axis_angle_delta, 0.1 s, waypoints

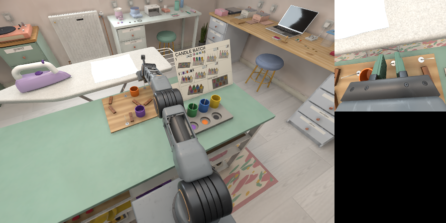R 828 -91 99, 72 0 -70, 1 -100 1, 23. Base. Head -26 48. Camera 11 132 687, 60 -29 -74, -44 -90 0

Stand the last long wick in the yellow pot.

position: 0.0 0.0 0.0; rotation: 0.03 0.07 1.00 0.5; gripper: 0.0
base: 0.0 0.0 0.0
head: -0.4 -0.2
